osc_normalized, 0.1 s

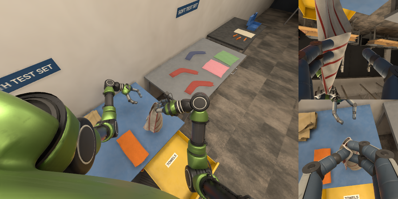R 445 91 1271, 36 63 -69, 87 -49 1, 0, tips 0 -5 142, 12 7 145, -12 5 144. L 555 287 1091, -16 -85 -50, 98 -19 0, 50, tips 0 34 146, 12 -33 147, -12 -33 147. Base. Head 20 55. Camera 102 27 1823, 54 20 -82, 34 -94 0

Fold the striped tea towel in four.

[0.000, 0.000, 0.000, 0.000, 0.000, 0.000, 1.00, 0.000, 0.000, 0.000, 0.000, 0.000, 0.000, 0.000, 0.000, 0.000, 0.000, 0.000, 0.000, 0.000, 0.000, 0.000, 0.21, 0.000, 0.000, 0.000, 0.000, 0.000, 0.000, 0.000, 0.000, 0.000, 0.000, 0.000, 0.000, 0.000, 0.000]
